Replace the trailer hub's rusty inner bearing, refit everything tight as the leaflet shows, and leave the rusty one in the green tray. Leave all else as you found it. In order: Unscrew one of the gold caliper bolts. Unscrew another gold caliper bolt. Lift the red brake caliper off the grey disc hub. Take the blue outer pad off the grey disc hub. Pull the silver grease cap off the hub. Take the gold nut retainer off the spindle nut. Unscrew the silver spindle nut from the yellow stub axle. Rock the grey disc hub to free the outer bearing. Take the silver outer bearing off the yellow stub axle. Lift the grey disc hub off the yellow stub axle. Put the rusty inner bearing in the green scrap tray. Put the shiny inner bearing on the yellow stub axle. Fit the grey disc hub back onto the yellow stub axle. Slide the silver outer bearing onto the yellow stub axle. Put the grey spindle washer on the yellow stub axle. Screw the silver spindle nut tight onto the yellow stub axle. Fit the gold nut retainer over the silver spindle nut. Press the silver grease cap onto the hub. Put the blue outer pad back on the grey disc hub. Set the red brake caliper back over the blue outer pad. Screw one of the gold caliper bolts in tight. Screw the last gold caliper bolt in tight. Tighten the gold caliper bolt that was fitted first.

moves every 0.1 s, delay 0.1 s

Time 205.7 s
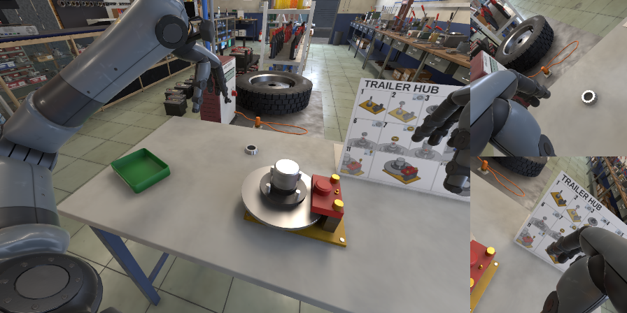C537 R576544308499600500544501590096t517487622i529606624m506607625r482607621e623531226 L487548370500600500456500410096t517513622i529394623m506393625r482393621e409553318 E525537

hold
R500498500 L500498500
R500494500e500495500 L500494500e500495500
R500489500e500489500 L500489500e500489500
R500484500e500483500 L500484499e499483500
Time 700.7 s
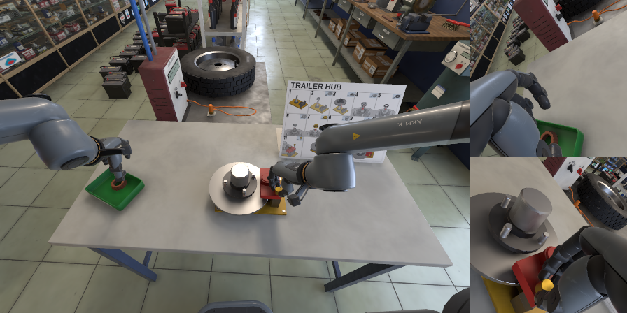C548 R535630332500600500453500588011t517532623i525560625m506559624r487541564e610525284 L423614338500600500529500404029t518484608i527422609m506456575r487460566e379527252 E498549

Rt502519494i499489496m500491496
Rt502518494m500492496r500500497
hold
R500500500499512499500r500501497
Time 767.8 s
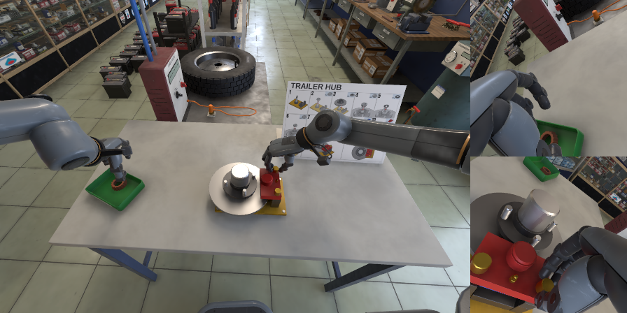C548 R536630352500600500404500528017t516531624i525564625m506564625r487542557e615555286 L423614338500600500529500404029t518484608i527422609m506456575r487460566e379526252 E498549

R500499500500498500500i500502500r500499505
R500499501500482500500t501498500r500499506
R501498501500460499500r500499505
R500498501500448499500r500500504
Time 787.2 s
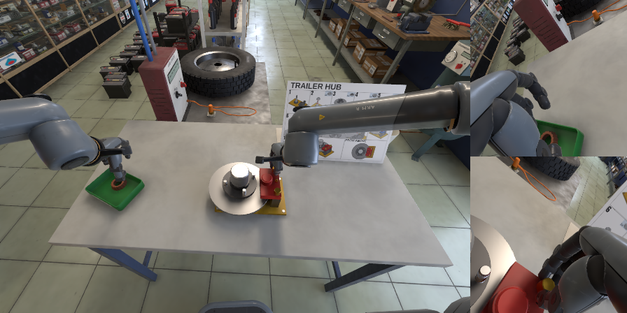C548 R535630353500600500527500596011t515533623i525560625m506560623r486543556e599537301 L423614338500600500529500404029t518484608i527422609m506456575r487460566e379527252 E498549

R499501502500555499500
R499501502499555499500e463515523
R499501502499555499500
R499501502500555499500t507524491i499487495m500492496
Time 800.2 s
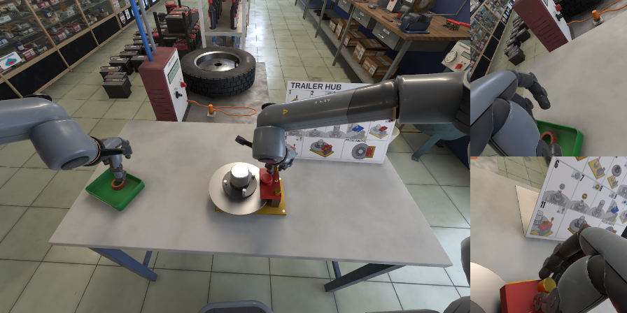C548 R535631353500600500568500573016t517530623i525562625m506563625r487540566e590537307 L423614338500600500529500404029t518484608i527422609m506456575r487460566e379526252 E498549

R499500500t502519494i499489496m500492496r500500497 L499500499
Rr500500497
Rt502517494i499489496m500492497r500500497
Rt504530486i499482493m500485493r500500497
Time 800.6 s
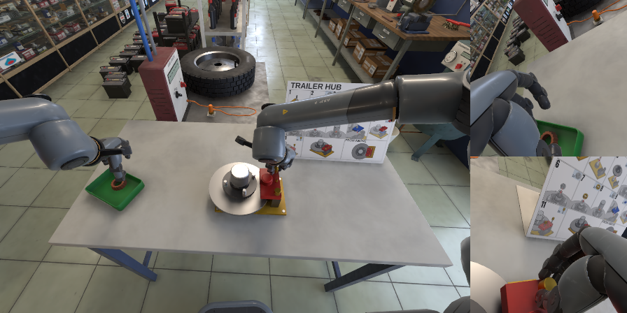C548 R535631353500600500568500573011t517534622i525561624m506562624r487540563e590537307 L423614338500600500529500404029t518484608i527422609m506456575r487460566e379527252 E498549

Rt507542476i498475489m500479489r500500497
Rt506538479i498477490m500481490r500500497 L500500500
Rt505532485i498481492m500485493
Rt504530486i499482492r500501498
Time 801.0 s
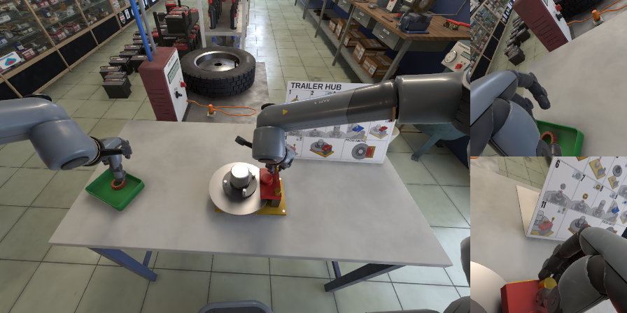C548 R535631353500600500568500573010t517534622i525560624m506561623r487540559e590537307 L423614338500600500529500404029t518484608i527422609m506456575r487460566e379527252 E498549

Ri499482493r500501498
hold
hold
R501500500m500485493r500502499
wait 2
R501500500500514500500
R501500500500525500500
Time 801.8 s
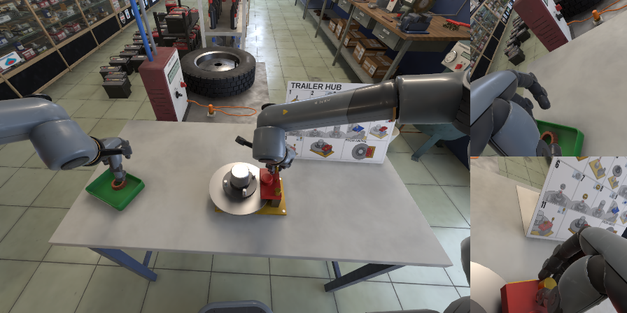C548 R535631353499600500570500571010t517534622i525560624m506561624r486543556e588538308 L423614338500600500529500404029t518484608i527422609m506456575r487460566e380527252 E498549

R501500500499518499500t506535482i498480491m500483492
Rt508538479i498478490m500481490
R502500499500501500500t509541477i498478490m500479489
Rt509541476
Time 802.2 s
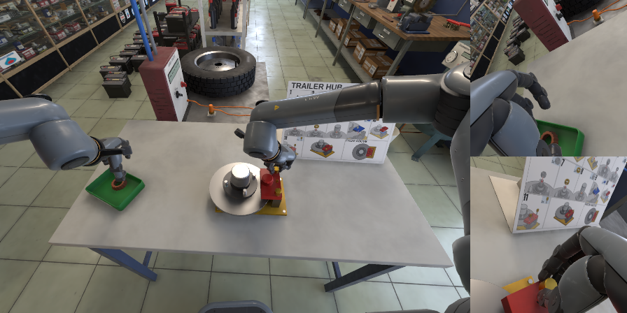C548 R535631353500600500584500554009t516534622i525558624m506562624r486543556e586540309 L423614338500600500529500404029t518484608i527422609m506456575r487460566e380527252 E498549

R502500499500503500500t509542475i498477489m500479488
R502500499500514500500 L501500500
R502500499499523500500
R502500499499518500500
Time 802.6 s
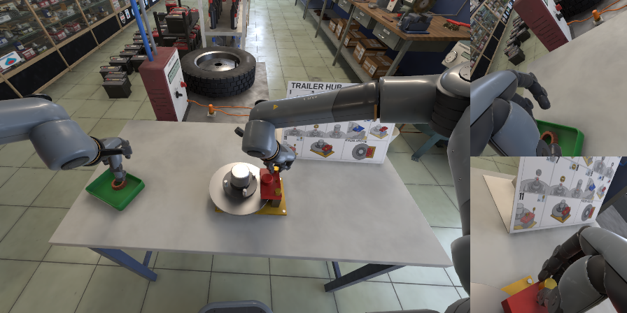C548 R535631353500600501591500542009t516534622i525558624m506561624r486543556e584542311 L423614338500600500529500404029t518484608i527422609m506456575r487460566e380527252 E498549

R501500499 L500499499
hold
hold
R501500499500513500500
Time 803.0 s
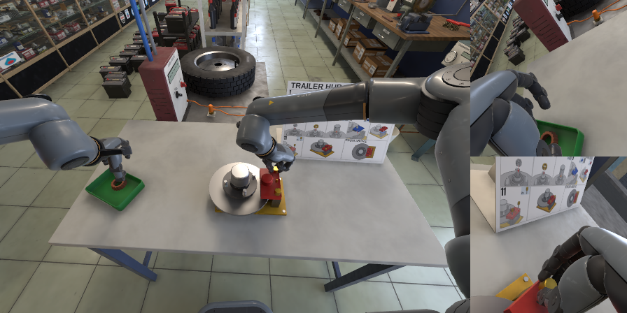C548 R535631353500600500595500532009t516534622i525558624m506561624r486543556e582542311 L423614338500600500529500404029t518484608i527422609m506456575r487460566e380527252 E498549

R501500499499525500500
R501500499499518500500
R501500499500506500500
R501500498500501500500
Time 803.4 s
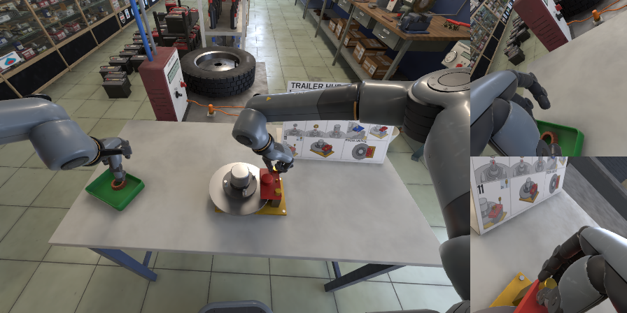C548 R535631353500600500600500509009t516534622i524558624m506561624r486543556e580545312 L423614338500600500529500404029t518484608i527422609m506456575r487460566e380527251 E498549

hold
R501500499499503500500
R501500499499514500500
R501500499500523500500
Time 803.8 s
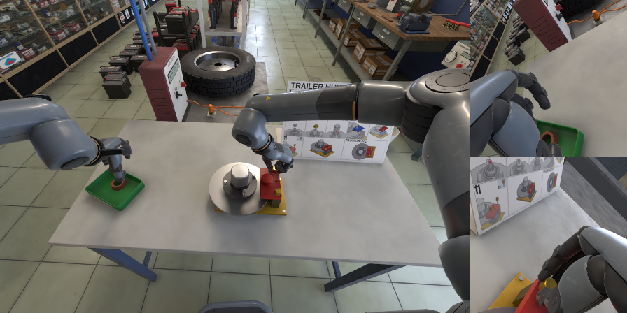C548 R535631353500600500600500504009t516534622i525558624m506561624r486543556e579546313 L423614338500600500529500404029t518484608i527422609m506456575r487460566e380527252 E498549

R501500499500518500500
Rt510542474i498478489
hold
hold
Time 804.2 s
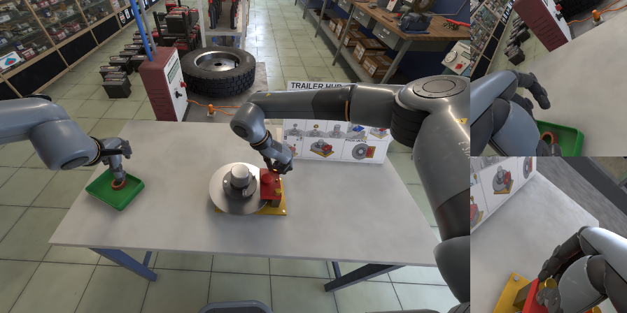C548 R535631353500600500599500484009t516534622i525558624m506561624r486543556e577548313 L423614338500600500529500404029t518484608i527422609m506456575r487460566e380527252 E498549

R500500499500513500500
R501500499500525500500
R500500499499519501500
hold
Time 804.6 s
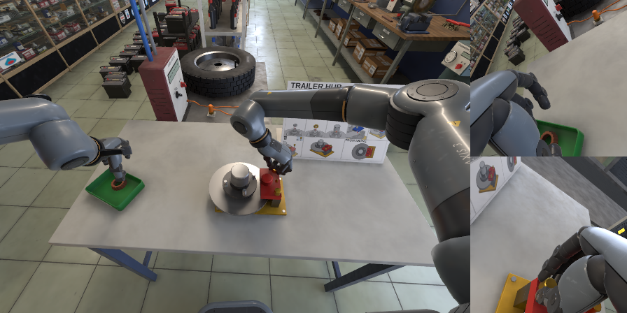C548 R535631353501600500593500463008t517535622i524558624m506561624r486543556e576551314 L423614338500600500529500404029t518484608i527422609m506456575r487460566e379527252 E498549

hold
R500500499500500500500
R500500499500502500500
R500500499500514500500
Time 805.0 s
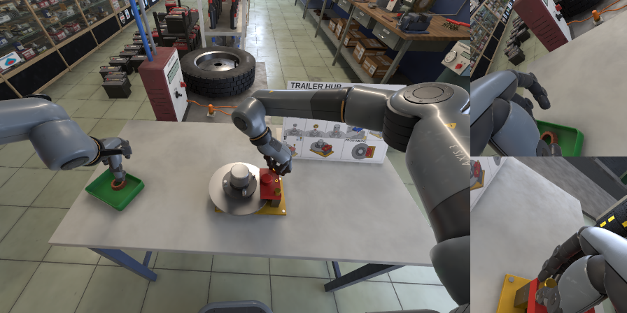C548 R535631353501600500592500460008t517535622i524558624m506561624r486543556e576551314 L423614338500600500529500404029t518484608i527422609m506456575r487460566e379527252 E498549

R500500499500524500500
R500500499500517501500
R500500499500506501500
hold
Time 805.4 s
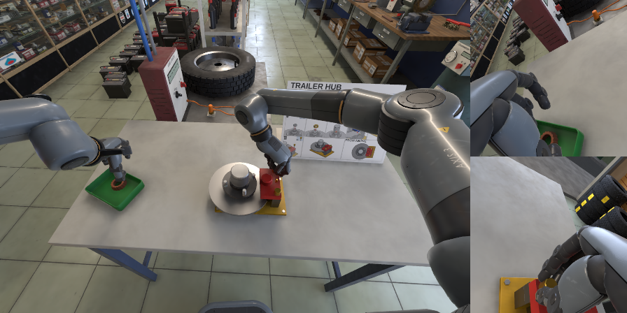C548 R535631353500600500580500440008t517535622i525558624m506561624r486543556e575554314 L423614338500600500529500404029t518484608i527422609m506456575r487460566e379527252 E498549

hold
R500500500500513500500
R500500500500525500500
R500500500500518501500
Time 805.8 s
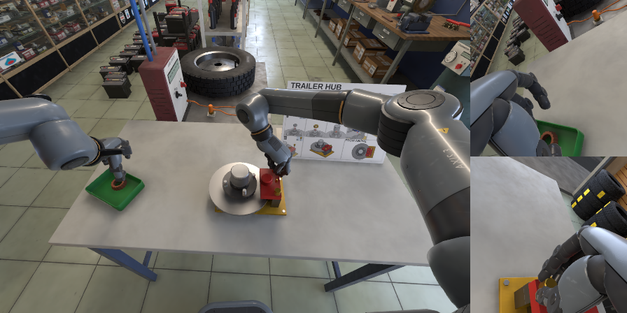C548 R535631353501600500571500429008t517535622i525558624m506562624r486543556e575556314 L423614338500600500529500404029t518484608i527422609m506456575r487460566e379527252 E498549

R499500500500506501500
hold
hold
Rt504523491i499488496m500488495
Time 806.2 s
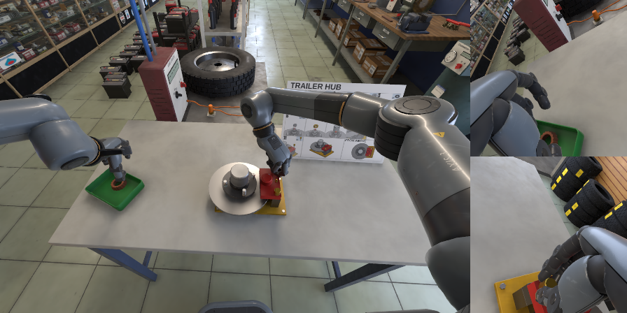C548 R535631353501600500563500422008t517535622i525558624m506562624r486543556e575557314 L423614338500600500529500404029t518484608i527422609m506456575r487460566e379527252 E498549

Rt499500500i500499500m500499500
Rt500499500i500501500m500501500
R499501500t500499500i500501500m500501500
Rt500499499i500502499m500501499
Rt500498500i500503500m500502500
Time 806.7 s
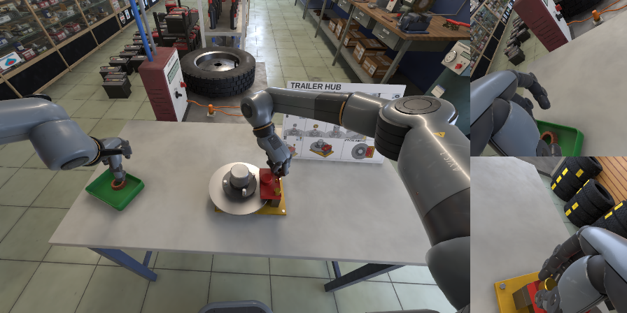C548 R535631353500600500563500422014t517532622i525561624m506564624r486543556e575557314 L423614338500600500529500404029t518484608i527422609m506456575r487460566e379527252 E498549

R499501500500500500500t500495500i501506500m500505500r500498504
Rt500495501i501506501m500505500r500499505
Rt500497501i501506501m500505501r500499505
Ri500502500m500504501r500499505
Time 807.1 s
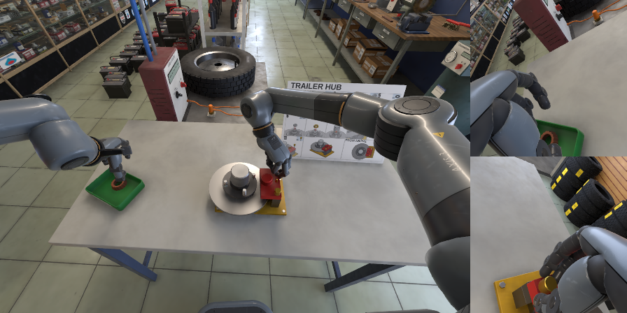C548 R535631353500600500563500422024t517527623i525567625m506568624r487542561e575557314 L423614338500600500529500404029t518484608i527422609m506456575r487460566e380527252 E498549

Ri500499500m500504501r500499505
Rr500499504
Rm500503501
R500499499500489500500
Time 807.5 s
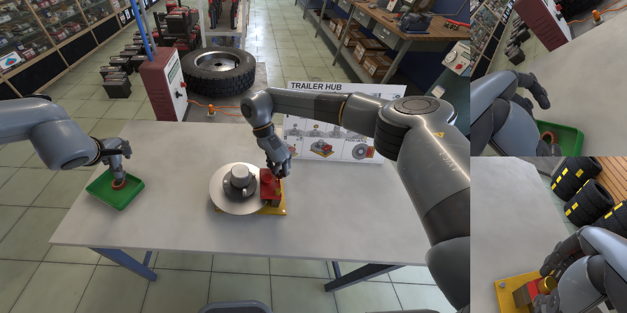C548 R535631353500600500563500422024t517527623i525567625m506570624r487540566e575557314 L423614338500600500529500404029t518484608i527422609m506456575r487460566e379527252 E498549

R500497498500470500500e500484501
R500496498500456500500m500501501
R500495499500452501500m500497500
R499496499501452501500m500495500
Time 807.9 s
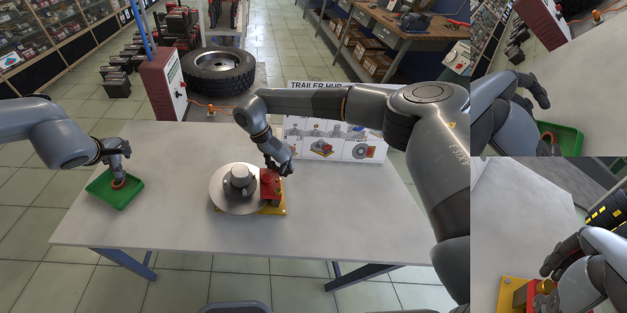C548 R535629353500600500595500469025t517527623i525566625m506571625r487540566e577549314 L423614338500600500529500404029t518484608i527422609m506456575r487460566e380527252 E498549

R500498499501452500500
R500499499500452500500 L501500500
R500499499500453500500
R500500498501453500500
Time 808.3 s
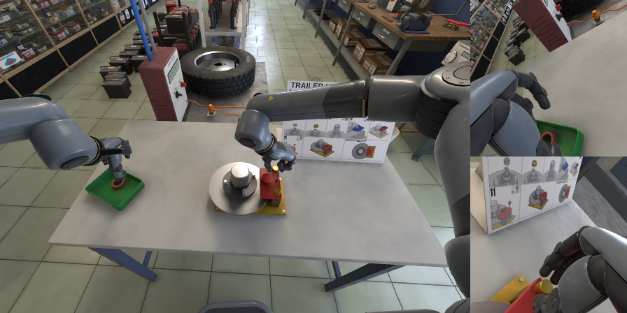C548 R535629353500600500591500541023t517527623i525566625m506567625r487540566e584540310 L423614338500600500529500404029t518484608i527422609m506456575r487460566e379527252 E498549

R500502498501452501500
R500503498500452501500e526485482
R500503499500453501500
R501502499500463501500t500504500i500495500m500494500
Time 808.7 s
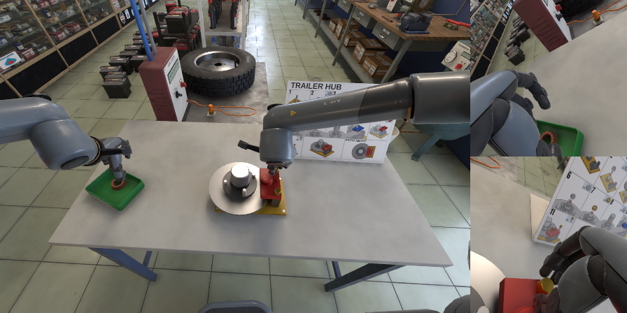C548 R535630352500600500540500591022t517528623i525566625m506567625r487540566e596534302 L423614338500600500529500404029t518484608i527422609m506456575r487460566e379527252 E498549

R501501499501480501500
R500500500501493500500i499495500m500494500
Rt500504500i500500499m500499499
hold
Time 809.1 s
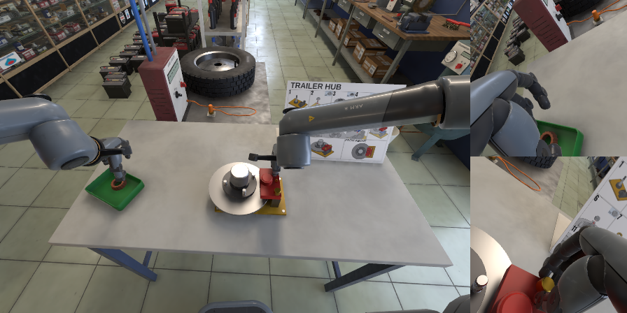C548 R536631352500600501522499597015t517531623i525564625m506562625r487540566e599533299 L423614338500600500529500404029t518484608i527422609m506456575r487460566e379527252 E498549

Rt500499500i500498499m500498499
Rt501507498i499492499m500493498r500500499
R500500501499512500500t502519493i499487497m500488495r500500497
R499500502499534500500t503529487i499482494m500483492
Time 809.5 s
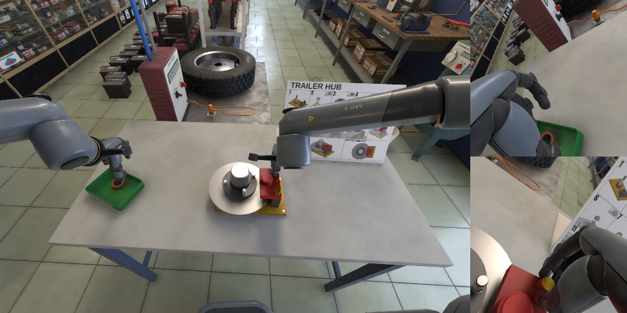C548 R535631353500600500530500596011t517533623i525562625m506560624r487540565e598533301 L423614338500600500529500404029t518484608i527422609m506456575r487460566e379527252 E498549

R499500502499549500500t504530486r500500497
R499500502500554499500r500500497
R500501502500554499500
R500501502500554500500r500500497e472518515
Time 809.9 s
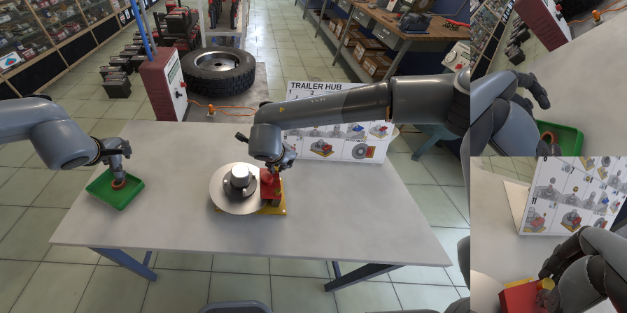C548 R535631353500600500588500548010t516534623i525561624m506560624r487540561e585541310 L423614338500600500529500404029t518484608i527422609m506456575r487460566e380527252 E498549

R500500502500542500500
R500500502499520500500r500501497
hold
hold
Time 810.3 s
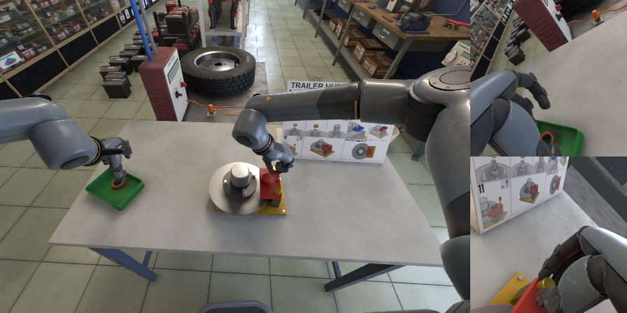C548 R535630353500600499599500512010t516534623i525561624m506560624r487541558e580544312 L423614338500600500529500404029t518484608i527422609m506456575r487460566e379527252 E498549

R501501501501516500500t505527488i499486494m500486493r500501499
R501501502500531500500t505528488i499485494m500485493r500501499
R501501502500537500500t506530487i499484494r500501499
R501501502500537500500
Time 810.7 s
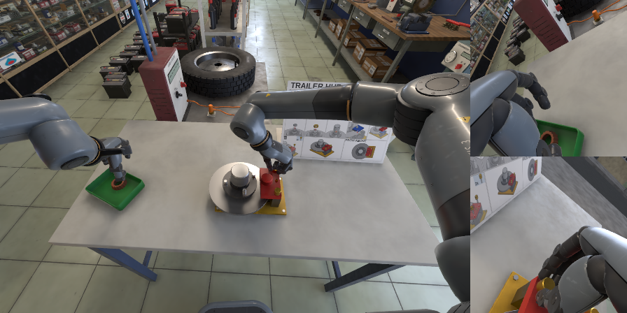C548 R535631353500600500597500475010t516534623i525561624m506560624r486542557e577549314 L423614338500600500529500404029t518484608i527422609m506456575r487460566e380527252 E498549

R501501502500537500500
R501501501500534500500e495506501
R501501501500521500500
R501501501500508500500
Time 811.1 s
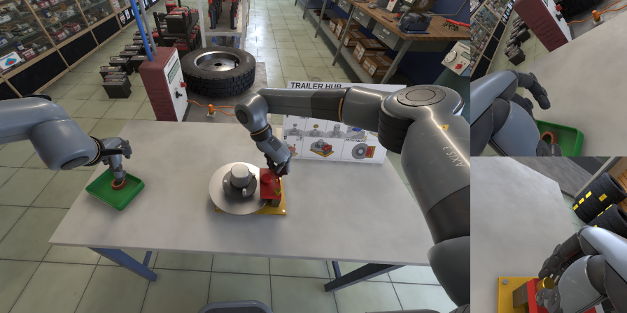C548 R535631353501600500576499435010t516534623i525561624m506560624r486543557e574553314 L423614338500600500529500404029t518484608i527422609m506456575r487460566e379527252 E498549

hold
hold
R501501501500515501500
R501501501500531500500
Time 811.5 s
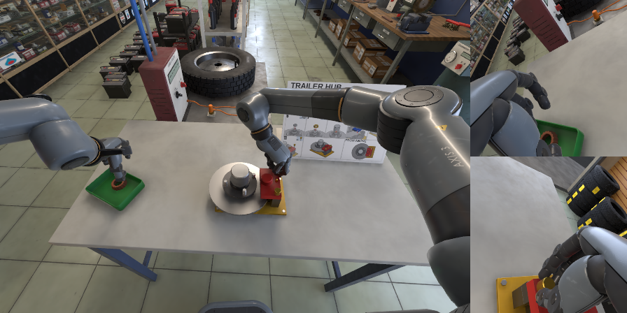C548 R535631353500600500569500428010t516534623i525561625m506560625r486543556e575554315 L423614338500600500529500404029t518484608i527422609m506456575r487460566e380527252 E498549

R502501501500537500500
R502501501500537500500
R501501501500537500500
R501500501500535500500
